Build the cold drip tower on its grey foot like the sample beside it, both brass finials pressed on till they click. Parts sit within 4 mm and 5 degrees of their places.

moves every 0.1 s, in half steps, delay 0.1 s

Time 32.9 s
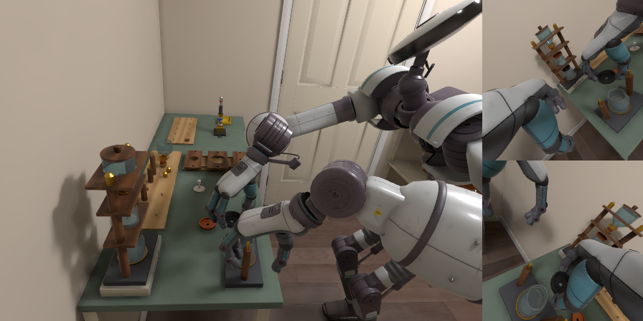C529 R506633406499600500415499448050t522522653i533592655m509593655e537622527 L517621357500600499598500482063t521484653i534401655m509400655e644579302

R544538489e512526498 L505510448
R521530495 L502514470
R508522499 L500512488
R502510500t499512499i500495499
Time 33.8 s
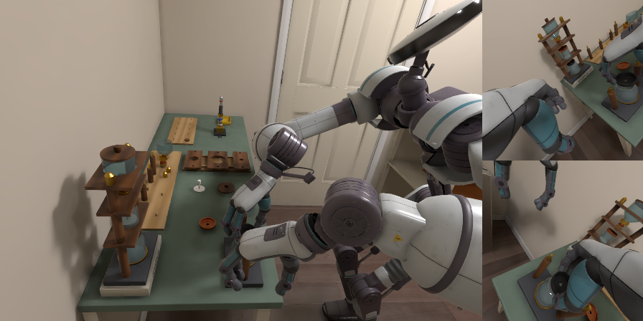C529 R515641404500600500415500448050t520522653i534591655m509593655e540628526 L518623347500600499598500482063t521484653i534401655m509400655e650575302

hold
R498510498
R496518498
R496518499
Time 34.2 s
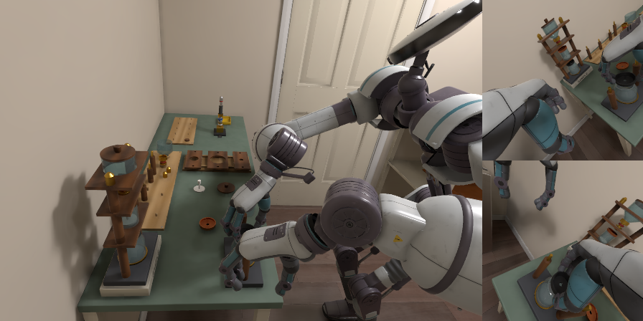C529 R514641404500600500415500448050t520522653i534591655m509593655e540628526 L518623347500600499598500481063t521484653i534401655m509400655e650575302

R498512500
R500512500t501512498m499494498
R500512500
R500512500
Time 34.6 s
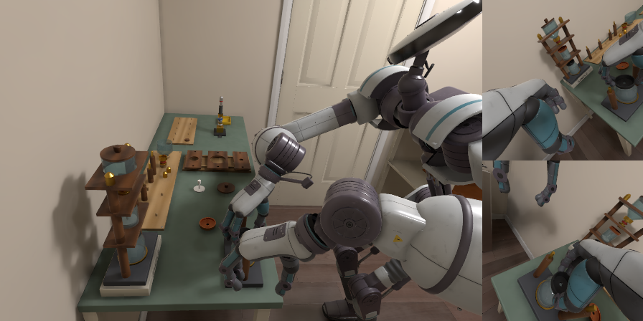C529 R514645404500600500415500448050t520522653i534591655m509593655e541630527 L518623347500600499598500481063t521484653i534401655m509400655e650575302

R500510500
R500508500
hold
R500502500
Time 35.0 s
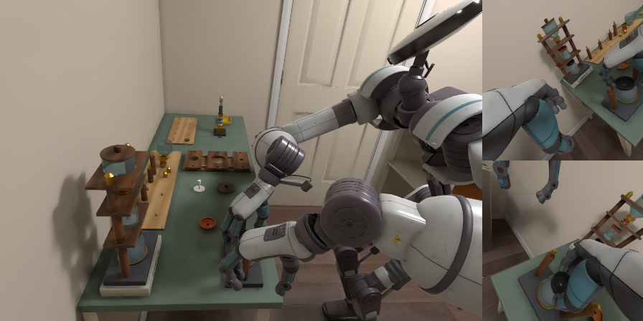C529 R514647404500600500415500448050t521522653i534591655m508593654e541631527 L518623347500600499598500481063t521484653i534401655m509400655e650575302

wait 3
Rt501509499i500496499m500495499
R500500500t500503500i500499500m500498500 L502502502t500501500i500498500m500499500
Rt500499500i500501500m500501500 L506506519
L513510540
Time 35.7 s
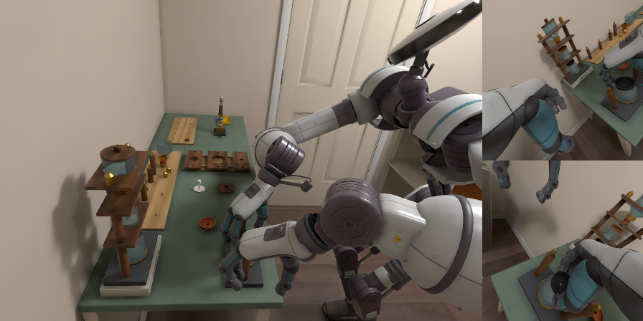C529 R514647404500600500415500448051t521521653i534592655m508594655e541631527 L518624347500600499598500481064t521484653i534400655m509400655e650575302

R500498500t500499500i500501500m500501500 L528514564
Ri500501500m500501500 L540518580
R500490500t500497500i500503500m500503500 L549520589500502500500
R500482500t500494500i500508500m500506500 L549520593
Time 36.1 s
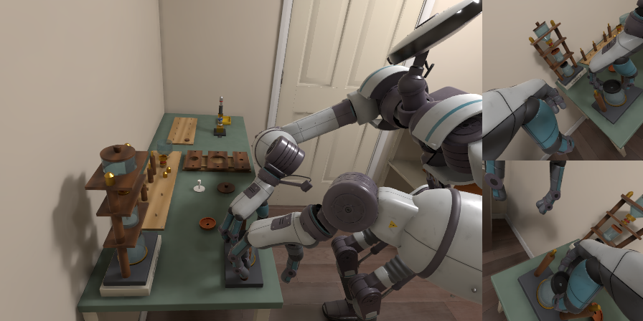C529 R514647404500600500415500448054t521520653i534593655m508595655e541631527 L524626359500600499598500481065t521485653i534399655m509399655e651575302

R499462504 L546520597500502500500
R499448510t501497500e486472502 L542522598500502500500
R496436534500502500500e484468518 L538522600
R492436560500506500500e478452550 L531522601500502498500
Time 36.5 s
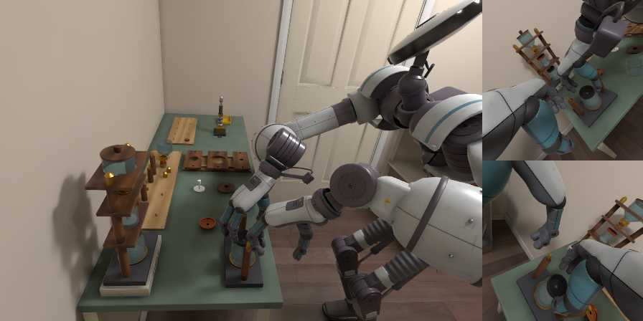C529 R514640405500600500415500448066t521514653i534601655m509601655e540627527 L533631379499600498598500480065t521485653i534399655m509399655e649577302

R485448587500508500500t500496500i499504500m500504500e472428589 L523522606e430546509
R481462604500508500500t500494500i499506500m500506500e483438605 L515520607500504500500
R477478614500510498500e503472605 L506518608500504500500
R475490614500510498500e515494601 L500520607
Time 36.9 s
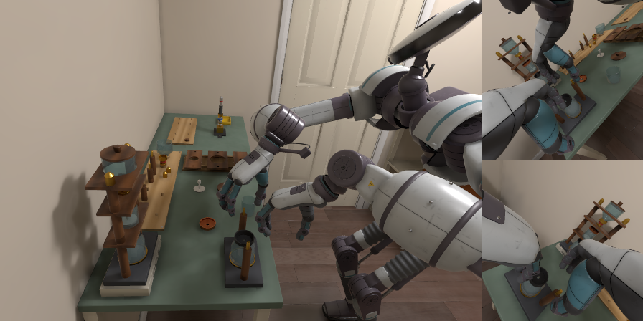C529 R511629421499600500413499452073t521511653i533605655m509605655e536616542 L539635400499600498598500478065t521485653i534399655m509399655e635586304

R472496611500512498500e524498600 L491518606
R471502613500512498500e528500598 L486520607500502498500
R469504613500512498500e532500597 L478518606500504500500
R468510611502512500500e536500593 L470518605
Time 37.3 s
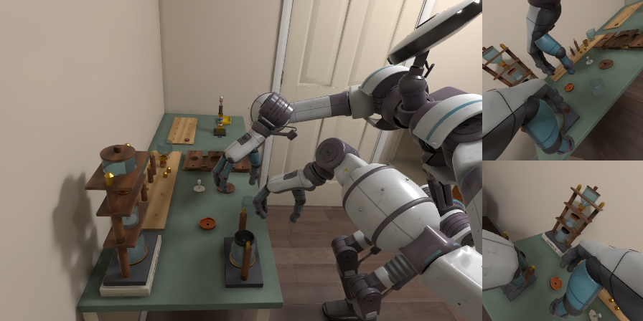C529 R506627444500600499409499459077t521509653i533607655m509607655e540615563 L538639422500600499597500477065t521485653i534399655m509399655e612601313

R464510610502512500500e541498590 L463518602
R464514608502512500500e543498588 L457520597
R460518608500512500500e546498584 L452522595500502500500
R460518608500512500500e548496581 L448522590
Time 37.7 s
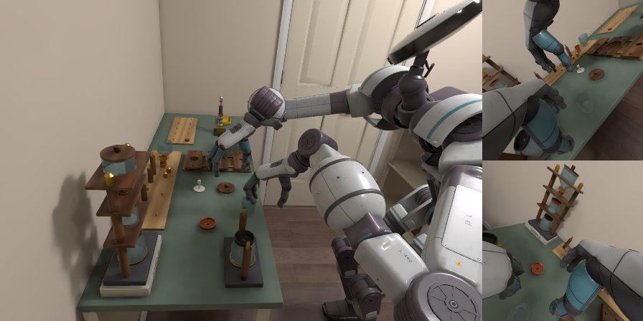C529 R499630467500600500406500467078t521509653i533607655m509607655e549615582 L530643443500600499597500476065t521485653i534399655m509399655e589613329

R458518606500512500500e550508569 L452524575
R456520605500514500500e551510561 L463526556
R455522603500514500500 L478524531
R453522603500512500500 L490516513
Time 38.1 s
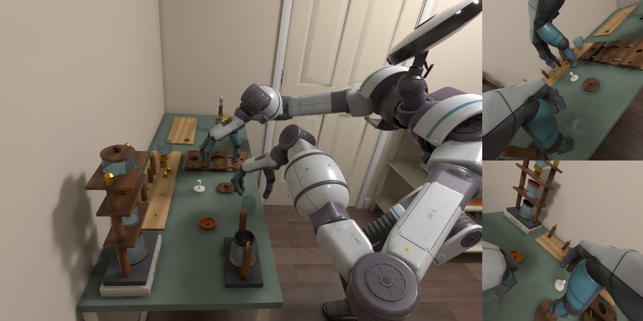C529 R491634489500600500403500475078t521509653i533607655m509607655e559616597 L521648460500600499597499475065t521485653i534399655m509399655e575620344

R453526601502510500500 L498510504
R451526601502512500500
R449530598500512500500e537490543
R445532596500510500500e533488539
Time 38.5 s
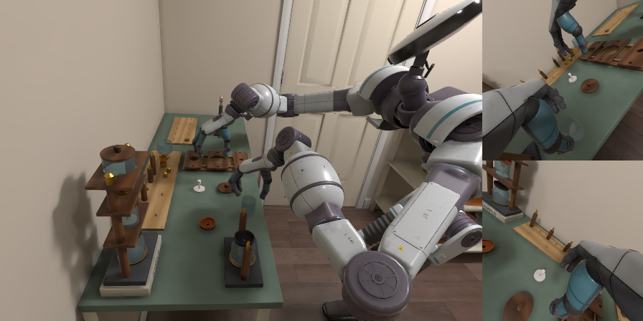C529 R481639511500600500401500484078t521509653i533607655m509607655e568615608 L520650461500600499597500475065t521485653i534399655m509399655e574621346

R443534596500508500500
R444536594500508502500
R444544590500508502500
R445548584
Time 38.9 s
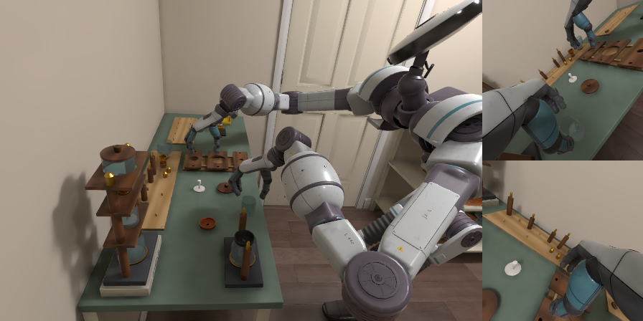C529 R469646530501600499401501490078t521509653i533607655m509607655e575614614 L519650461500600499597500475065t521485653i534399655m509399655e574622346

R455552565
R468548544502502500500e509504505
R483536522
R493522509
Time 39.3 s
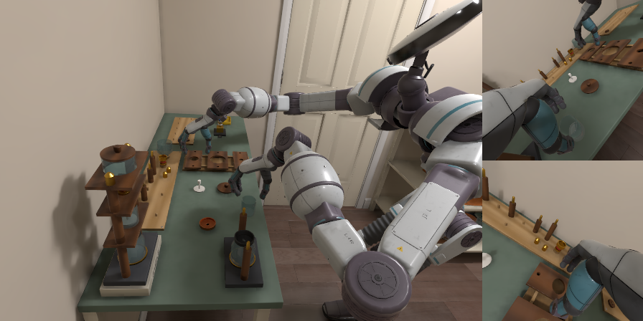C529 R460656545501600500400501493078t521509653i533607655m509607655e577615616 L519650462500600499597500475065t521485653i534399655m509399655e574622346

R500510502500500502500
R500504500
hold
hold
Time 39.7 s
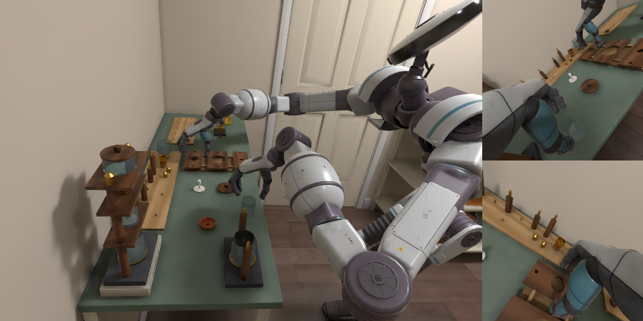C529 R459659546500600500400500493078t521509653i533607655m509607655e578616616 L519650461500600499597500475065t521485653i534399655m509399655e574622346

hold
R498510500 L498518500
R496522498502500502500 L498534502
R498530498 L500540502
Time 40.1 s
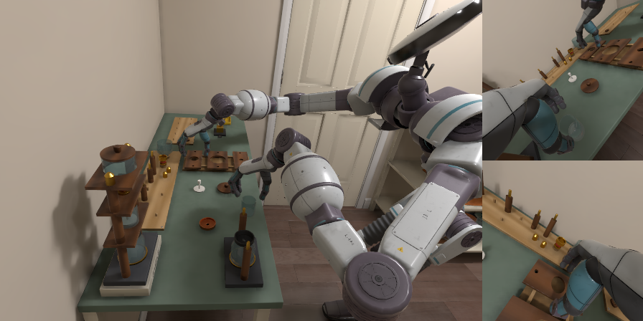C529 R459660546500600500400500493078t521509653i533607655m509607655e578616616 L519652461500600499597500475065t521485653i534399655m509399655e574622346

R498528498t500503500i500498500m500498500 L500532500t500498500i499502500m500502500
R500520500t500506500i500495500m500495500 L500522500t500495500i499505500m500505500
R500514500 L500514500t500495500m500505500
Rt500505500i500495500m500495500 Lt500496500i500505500m500505500
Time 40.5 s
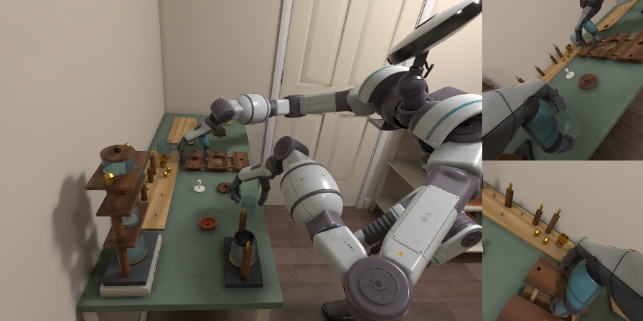C529 R458665546499600501400499493071t521513653i533604655m509604655e578618615 L519658462500600499597500475059t521482653i533402655m509403655e577625346

R500504500t500501500i500499500m500499500 Lt500496500i500506500m500505500
Rt500506500i500498500m500498499 L500500500t500496500i500506500m500505500
Rt501511500i500496500m500496499 L500502500t500496500i500506500m500505500
Rt501512499i500495500m500495499 Lt500499500i500502500m500501500
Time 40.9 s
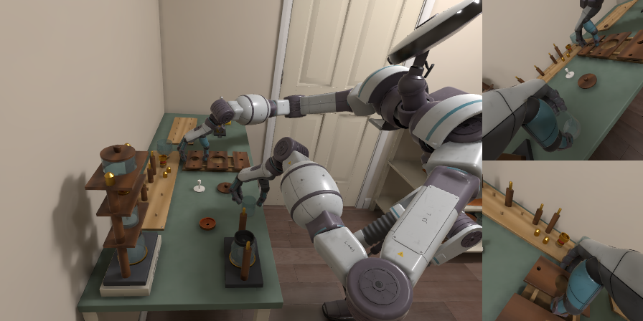C529 R458666546499600501400499493069t521513653i533602655m509603654e579619615 L519659462500600499597500475049t521478653i533409655m509408655e577626346

Rt501512499i500494500m500494499 Lt500495499i500503499m500502499
Rm500493499 Lt501490499i500504499m500504499
Rt500511499 Lt501488498i500505499m500505498
R500500500 L500498500
R500494500 L500492500t501487498i499507499m499507499
R500484498 L500484500e492486499
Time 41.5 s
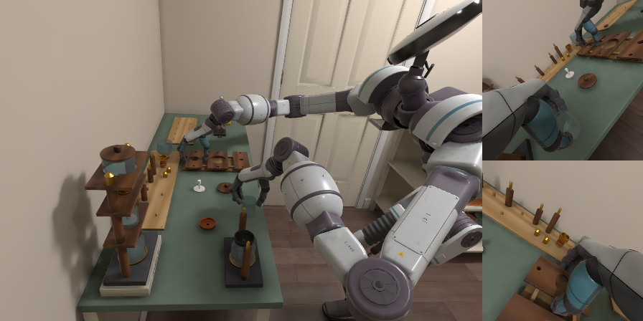C529 R458666546499600501400499493067t522514653i534602655m509602654e579619615 L519659462500600499597500475047t522477653i534410655m509409654e577626346

R504472488 L503470492
R509464477 L506458483
R518458456 L512444467
R526456439 L516436452498498500500
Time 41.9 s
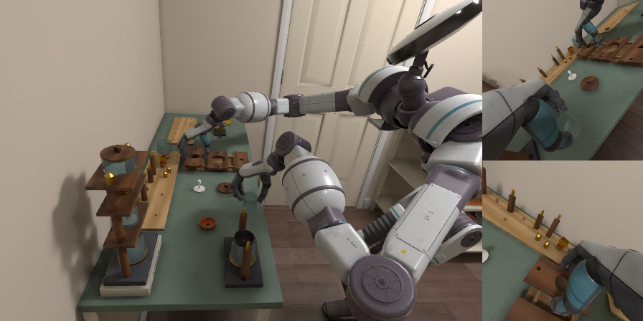C529 R460660543499600501400499493067t521514653i534602655m509602654e578618615 L520652459500600499597500475047t522477653i534410655m509409655e576623345

R532454421e474494481 L518428436
R535454412e469496474 L519422428
R536456408e464500467 L520420420
R538460406e460502463 L517422417500498498500
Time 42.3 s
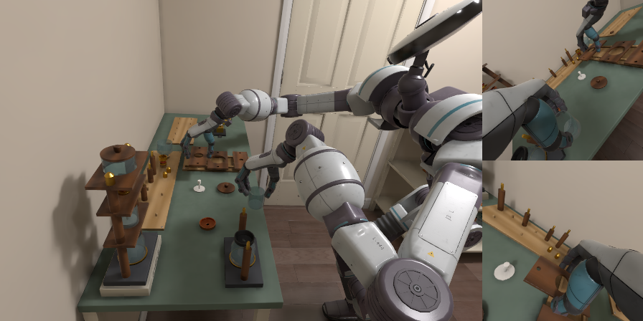C529 R466651526499600500400499493067t521514653i534602655m509602654e573617611 L524637446499600498597500476047t522477653i534410655m509409655e581614335

R538462406 L515424415
R536462406 L513424415e562438439
R537466404 L511426413500498500500e570436440
R539466402 L509428410
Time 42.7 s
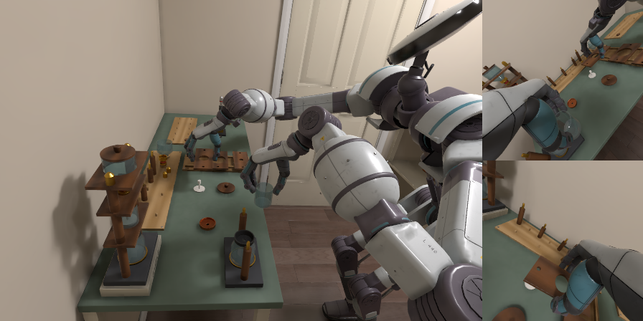C529 R474643507499600500400499493067t521514653i534602655m509602654e565618603 L527621428500600498597500477047t522477653i534410655m509409655e593602322

R538468404 L508430408500498500500
R538470404 L506432408
R538470404498500498500e454500432 L502434405500498500500
R539470402e455498430 L500436405500496498500
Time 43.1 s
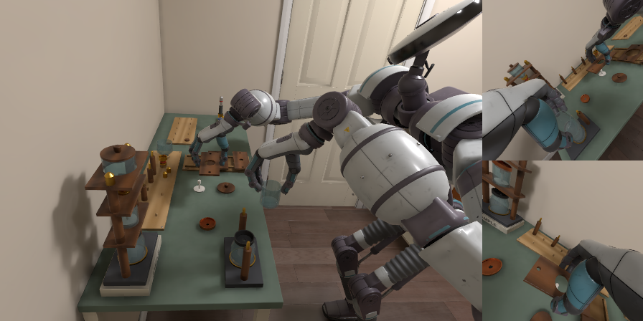C529 R482636487499600500400499493067t521514653i534602655m509602654e556620590 L528607409499600498598500478047t522477653i534410655m509409655e609590312

R539472402e455496424 L498440403
R539474402e458498418 L495442401500498500500
R541476402e461496414 L491444398
R541478400e463496411 L491448400500498500500
